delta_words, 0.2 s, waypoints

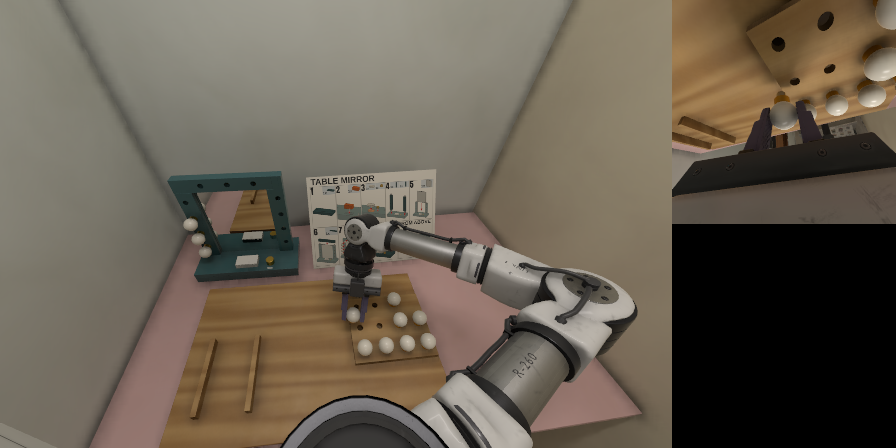R 43 582 306, -8 89 -45, 99 3 -10, 33. Base. Head 15 42. Camera 670, 0 67 74, 100 0 0

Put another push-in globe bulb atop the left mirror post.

R left 50 up 15 away 11 tipaway 7 ccw 3 tipleft 5 close 10 B500500500
